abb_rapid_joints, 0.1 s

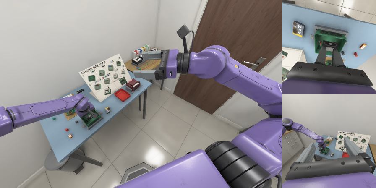R joints 163 87 52 138 106 37 -14, 420 -131 512, 59 78 -21, 81 -57 14, 94. L joints 111 33 45 94 72 65 -108, 570 215 92, 22 13 -97, -51 86 0, 23. Torso joints 832. Base. Head -19 48. Camera 125 -26 696, 63 -22 -74, -33 -95 0
T_ROB_R: MoveAbsJ [162.5,86.8,51.9,138.3,105.6,36.7,-13.8], vmax, fine, tool0;
T_ROB_R: g_MoveTo 94.0;
T_ROB_L: MoveAbsJ [110.9,32.5,44.9,94.2,72.5,65.3,-108.1], vmax, fine, tool0;
T_ROB_L: g_MoveTo 22.6;
Set_torso [832.0];
Set_base [0.0,0.0,0.0];
Set_head [-19.0,47.9];

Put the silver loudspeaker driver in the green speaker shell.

T_ROB_R: MoveAbsJ [162.5,86.9,51.9,138.3,105.6,36.7,-13.8], vmax, fine, tool0;
T_ROB_L: MoveAbsJ [110.1,32.2,44.8,94.1,72.0,64.5,-107.5], vmax, fine, tool0;
T_ROB_L: g_MoveTo 0.0;
Set_base [-0.1,0.0,0.0];
